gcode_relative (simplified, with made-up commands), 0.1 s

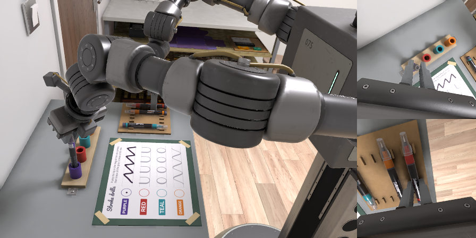R 500 -290 899, 1 0 -100, -6 -100 0, 14. L 719 37 1020, 33 -38 -87, -75 -66 0, 14. Base. Camera 573 623 1481, -15 -81 -57, -99 12 9

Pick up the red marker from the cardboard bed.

T1 G91 G1 X0.3 Y1.9 Z6.9 A0.5 B-0.3 C0.7 S0.0
T2 G91 G1 X0.0 Y0.0 Z0.0 A0.0 B0.0 C0.0 S30.4
